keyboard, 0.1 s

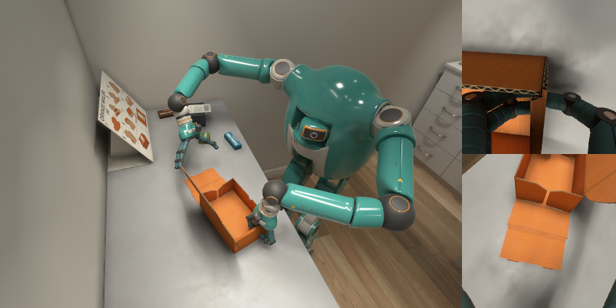R -113 727 760, 36 77 -52, -66 -18 -73, 126, tips 0 -102 125, 12 102 129, -12 101 130. L 106 815 483, -12 99 2, 55 8 -83, 6, tips 0 14 127, 12 -10 128, -12 -10 128. Base. Camera 831, 1 68 74, 100 -2 0

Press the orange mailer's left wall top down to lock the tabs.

R> d3 r5 s5 i1 q5 j4 L> x6
